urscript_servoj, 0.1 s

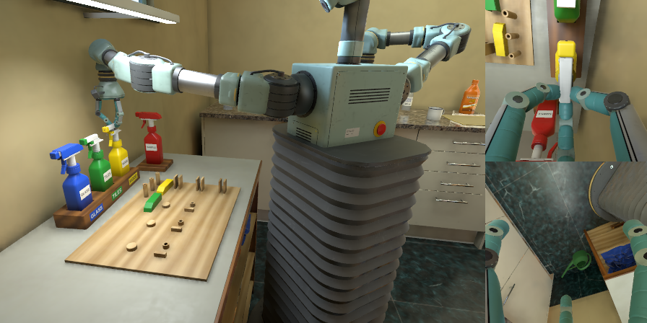R joints 0 116 15 126 -93 104 96, 307 -388 312, 0 0 -100, 0 100 0, 142, tips 0 -82 147, 71 41 147, -71 41 147. L joints 101 58 -91 44 -137 126 30, 514 608 239, -2 1 -100, 2 100 1, 10, tips 0 13 145, 13 -7 146, -9 -6 145. Torso joints 392. Base. Camera -602 640 494, 83 -42 -36, -44 -90 2
servoj([0.0020, 2.0176, 0.2679, 2.2031, -1.6301, 1.8208, 1.6769]) # right
rq_move(0) # right
set_thumb([0.000, -0.082, 0.147]) # right
set_index([0.071, 0.041, 0.147]) # right
set_middle([-0.071, 0.041, 0.147]) # right
servoj([1.7699, 1.0056, -1.5897, 0.7613, -2.3961, 2.2023, 0.5264]) # left
rq_move(238) # left
set_thumb([0.000, 0.013, 0.145]) # left
set_index([0.013, -0.007, 0.146]) # left
set_middle([-0.009, -0.006, 0.145]) # left
set_torso([0.392])
set_base([0.000, 0.000, 0.0000])

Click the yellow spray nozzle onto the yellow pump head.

servoj([-0.0049, 2.0204, 0.2722, 2.2015, -1.6278, 1.8177, 1.6788]) # right
servoj([1.7375, 1.0106, -1.5710, 0.7671, -2.3821, 2.1716, 0.5437]) # left
rq_move(235) # left
set_thumb([0.001, -0.008, 0.132]) # left
set_index([-0.014, 0.010, 0.125]) # left
set_middle([0.014, 0.007, 0.129]) # left
set_base([0.000, 0.000, 0.0001])
